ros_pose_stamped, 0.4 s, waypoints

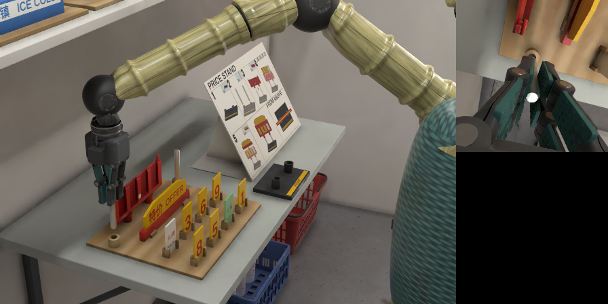R 767 273 145, 0 0 -100, -100 -6 0, 8. Base. Camera -29 1239 866, 42 -79 -45, -88 -47 2
pose: {position: {x: 0.7672, y: 0.2729, z: 0.1454}, orientation: {x: 0.729, y: -0.685, z: 0.000, w: 0.001}}
gripper: {position: 0.0080}
base: {forward: 0.0000, left: 0.0000, turn_left: 0.000}

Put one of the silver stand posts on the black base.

pose: {position: {x: 0.7322, y: 0.1519, z: 0.1943}, orientation: {x: 0.729, y: -0.685, z: 0.000, w: 0.000}}
gripper: {position: 0.0000}
